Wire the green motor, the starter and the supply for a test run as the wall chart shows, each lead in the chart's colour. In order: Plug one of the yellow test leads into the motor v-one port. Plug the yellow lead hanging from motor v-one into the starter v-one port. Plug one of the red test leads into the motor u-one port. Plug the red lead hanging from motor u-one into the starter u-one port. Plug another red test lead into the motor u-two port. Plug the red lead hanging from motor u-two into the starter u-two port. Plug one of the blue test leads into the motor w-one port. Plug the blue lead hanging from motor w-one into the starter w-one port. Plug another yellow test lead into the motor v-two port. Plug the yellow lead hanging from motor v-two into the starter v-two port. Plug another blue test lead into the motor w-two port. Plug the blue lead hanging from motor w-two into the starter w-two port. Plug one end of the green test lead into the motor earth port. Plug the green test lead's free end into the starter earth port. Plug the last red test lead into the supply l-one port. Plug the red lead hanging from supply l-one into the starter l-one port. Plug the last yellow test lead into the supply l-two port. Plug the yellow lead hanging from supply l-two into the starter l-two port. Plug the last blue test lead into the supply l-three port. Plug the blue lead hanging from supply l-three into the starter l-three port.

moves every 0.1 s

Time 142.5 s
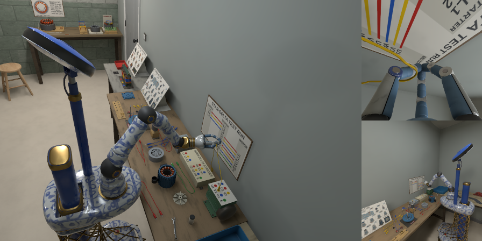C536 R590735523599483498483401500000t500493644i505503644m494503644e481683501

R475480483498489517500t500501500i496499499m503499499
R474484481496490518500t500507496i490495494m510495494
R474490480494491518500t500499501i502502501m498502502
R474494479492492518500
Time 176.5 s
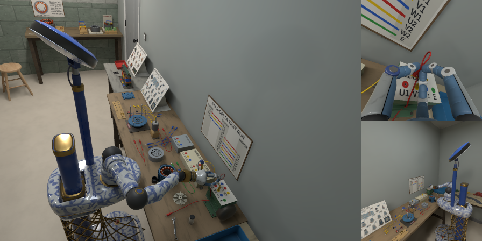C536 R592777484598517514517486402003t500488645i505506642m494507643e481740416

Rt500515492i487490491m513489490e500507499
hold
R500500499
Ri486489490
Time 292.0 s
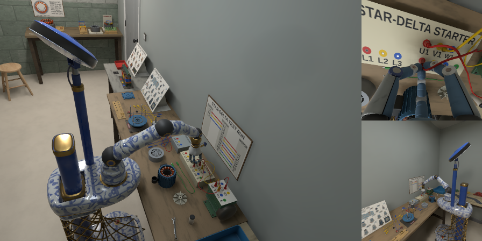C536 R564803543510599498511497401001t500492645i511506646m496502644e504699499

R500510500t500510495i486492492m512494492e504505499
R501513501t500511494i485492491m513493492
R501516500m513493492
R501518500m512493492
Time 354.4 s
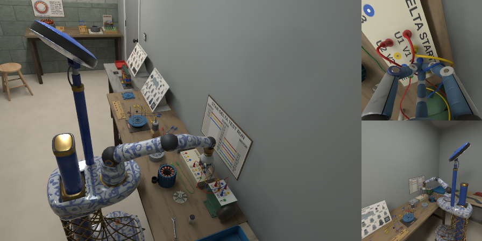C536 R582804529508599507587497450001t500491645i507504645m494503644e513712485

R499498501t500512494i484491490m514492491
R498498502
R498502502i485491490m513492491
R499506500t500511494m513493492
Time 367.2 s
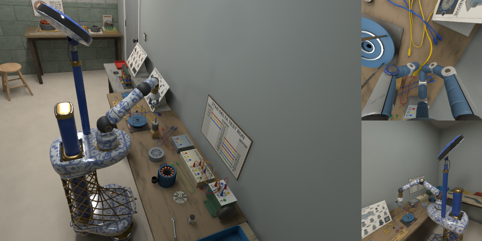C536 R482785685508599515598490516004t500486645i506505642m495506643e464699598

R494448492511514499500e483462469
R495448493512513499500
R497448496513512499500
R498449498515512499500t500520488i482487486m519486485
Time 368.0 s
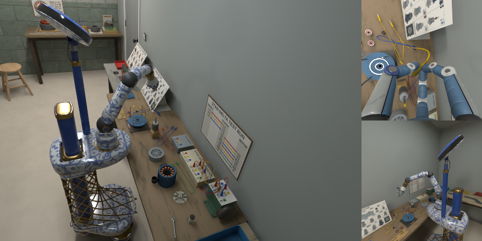C536 R479740683522584549597488477004t500486646i506505643m495506643e444673574

R499449500515508498500i485490489e472484480
R499449500514506498500t500519489i483489487m517487487
R500449500512504497500t500522488i481487485m519486484
R500449500511503497500t500524486i478486482m522484481
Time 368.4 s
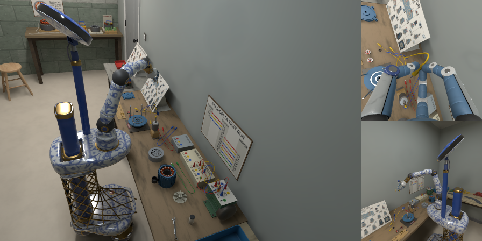C536 R479718683530572562593490466004t500486646i506505643m495506643e433667567

R499448501510503496500
R499449500508502495500i478485482
R499448501508502495500
R500448500508502495500
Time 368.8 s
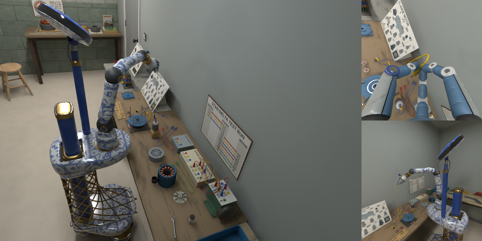C536 R479696683537562570592489461003t500487646i506505643m495506643e424665565

R500448500508501495500
R499448500508501495500
R499448500508502495500
R499448500509502495500
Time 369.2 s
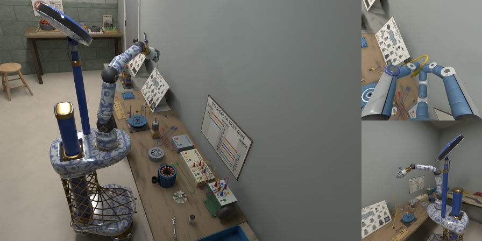C536 R479676683541552574590488459003t500487646i506505643m495506643e419664565

R499448501509501495500e506501501
R499447501509501495500
R500447500508501495500
R498448501508501495500
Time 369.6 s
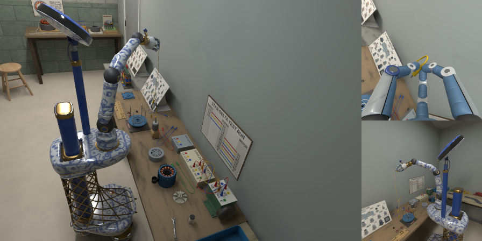C536 R479651683547539579588486455003t500487646i505505643m495506643e423665566

R499457501508501495500
R500468500506501496500
R500482500
R500493501502500499500t500519489i483488487m517487486
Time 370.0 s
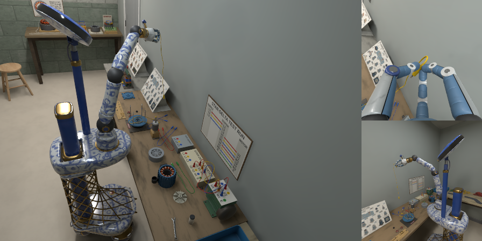C536 R478637683549531581587486453003t500487646i505505643m495506643e427666570

Rt500517491i486490490m515488489
hold
hold
hold
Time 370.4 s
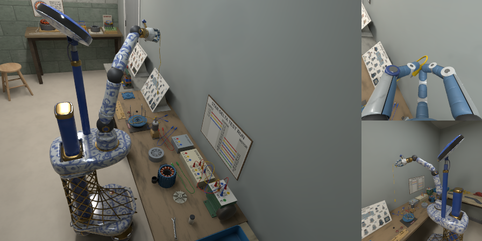C536 R478637683549530582587486453004t500486646i506506643m495506644e426666569

hold
R500499499
hold
hold
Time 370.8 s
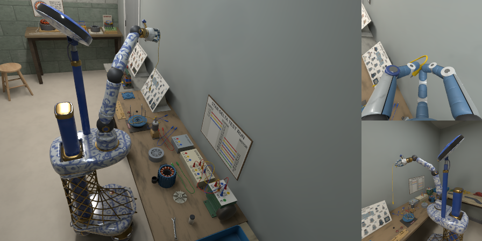C536 R478637683549530582587486453004t500486646i506505643m495506644e426666569

hold
hold
hold
hold
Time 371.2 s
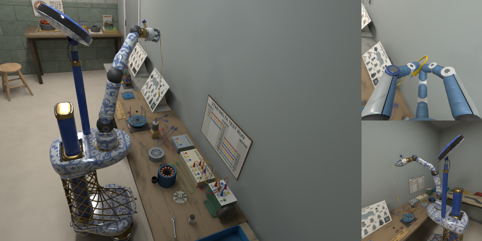C536 R478637683549530582587486453004t500486646i506505643m495506644e426666569

hold
hold
hold
hold
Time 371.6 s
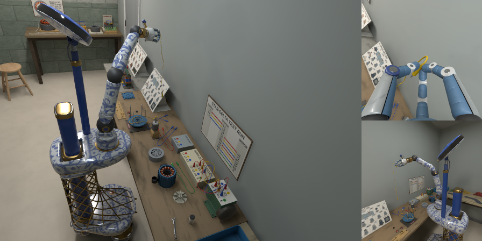C536 R478637683549530582587486453004t500486646i506505643m495506644e426666569

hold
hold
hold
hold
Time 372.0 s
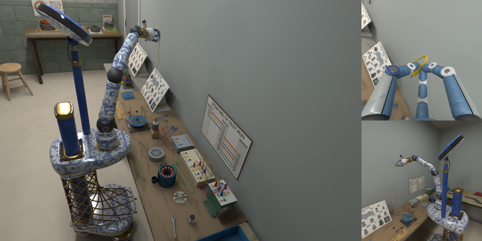C536 R478637683549530582587486453004t500486646i506505643m495506644e426666569

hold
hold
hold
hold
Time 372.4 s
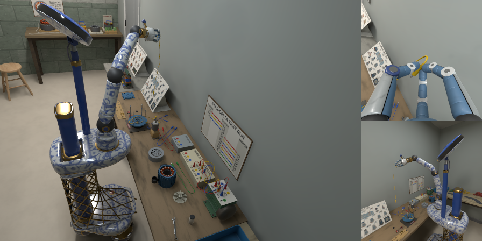C536 R478637683549530582587486453004t500486646i506505643m495506644e426666569

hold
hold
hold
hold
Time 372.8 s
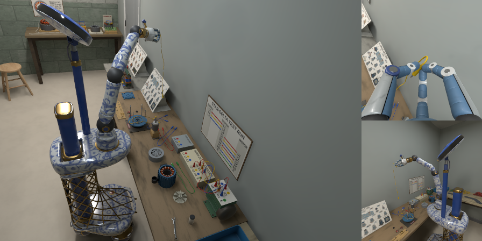C536 R478637683549530582587486453004t500486646i506505643m495506644e426666569

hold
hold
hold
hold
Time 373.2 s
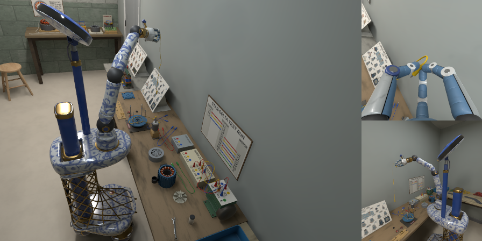C536 R478637683549530582587486453004t500486646i506505643m495506644e426666569

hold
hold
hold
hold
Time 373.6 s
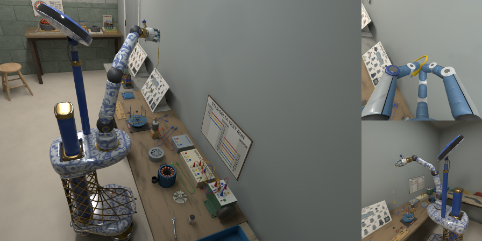C536 R478637683549530582587486453004t500486646i506505643m495506644e426666569

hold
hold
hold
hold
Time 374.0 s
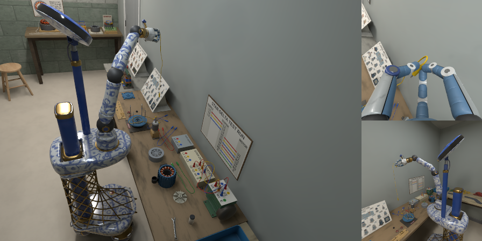C536 R478637683549530582587486453004t500486646i506505643m495506644e426666569

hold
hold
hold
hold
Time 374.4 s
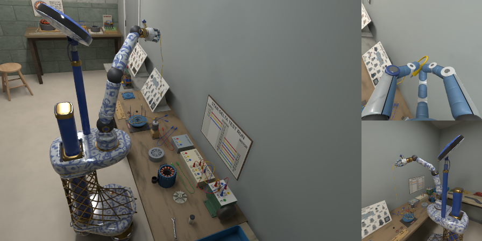C536 R478637683549530582587486453004t500486646i506505643m495506644e426666569

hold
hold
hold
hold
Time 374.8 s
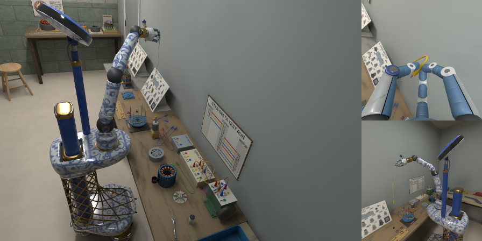C536 R478637683549530582587486453004t500486646i506505643m495506644e426666569

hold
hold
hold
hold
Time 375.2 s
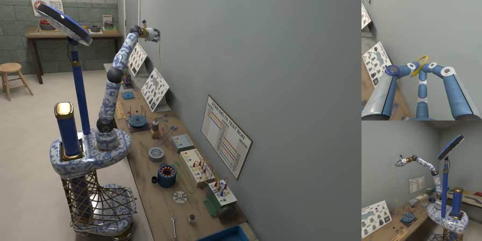C536 R478637683549530582587486453004t500486646i506505643m495506644e426666569

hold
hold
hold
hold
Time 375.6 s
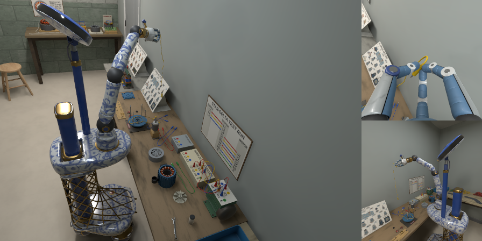C536 R478637683549530582587486453004t500486646i506505643m495506644e426666569

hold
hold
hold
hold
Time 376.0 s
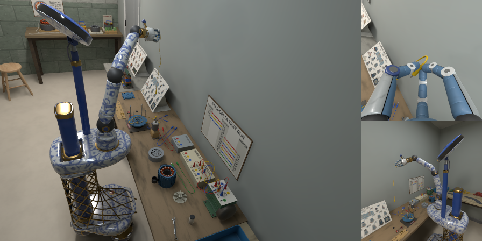C536 R478637683549530582587486453004t500486646i506505643m495506644e426666569

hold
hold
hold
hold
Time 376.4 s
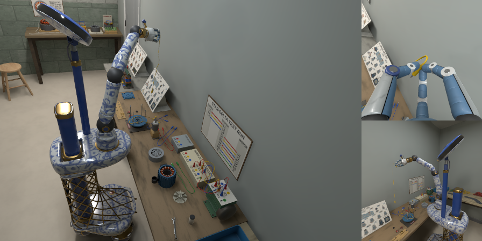C536 R478637683549530582587486453004t500486646i506505643m495506644e426666569

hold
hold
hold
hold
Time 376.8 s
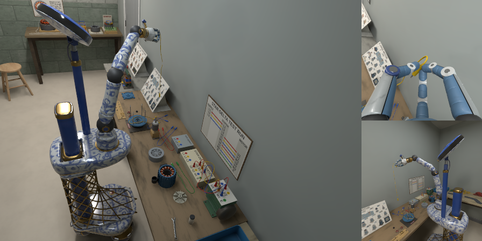C536 R478637683549530582587486453004t500486646i506505643m495506644e426666569

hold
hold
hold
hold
